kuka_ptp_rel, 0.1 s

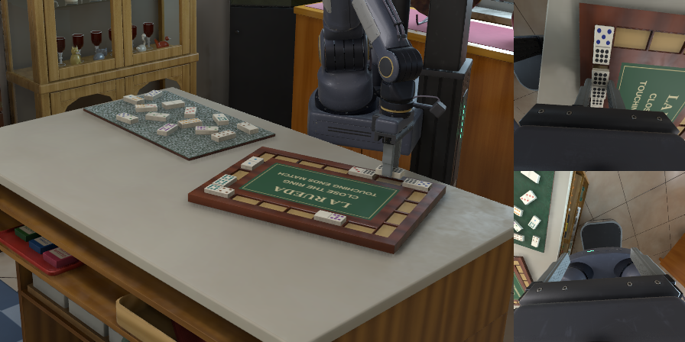R joints -52 16 -2 91 -12 89 52, 308 3 316, 0 0 -100, 0 -100 0, 110. L joints 108 15 -21 107 25 45 30, -141 528 50, 0 0 -100, 13 99 0, 27. Torso joints 482. Base. Camera -447 2178 713, 32 -87 -38, -93 -35 3

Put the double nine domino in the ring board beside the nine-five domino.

L: PTP_REL {A1 0.07, A2 0.33, A3 0.11, A4 0.06, A5 0.25, A6 -0.35, A7 -0.20}
L: GRIP(14.7)
